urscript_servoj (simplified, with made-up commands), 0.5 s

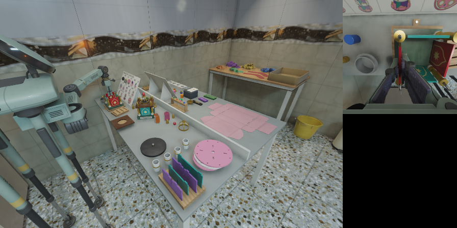R joints -88 104 83 59 82 103 27, 574 535 122, 0 1 -100, -1 -100 -1, 4. Torso joints 574. Base. Camera 265 -942 663, 51 70 -51, 79 -61 -4
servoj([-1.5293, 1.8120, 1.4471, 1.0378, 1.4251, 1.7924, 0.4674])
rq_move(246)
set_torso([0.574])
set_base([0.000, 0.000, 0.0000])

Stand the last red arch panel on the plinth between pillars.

servoj([-1.5427, 1.7845, 1.4592, 1.0708, 1.4360, 1.7637, 0.4539])
rq_move(255)
set_base([0.000, 0.000, -0.0003])
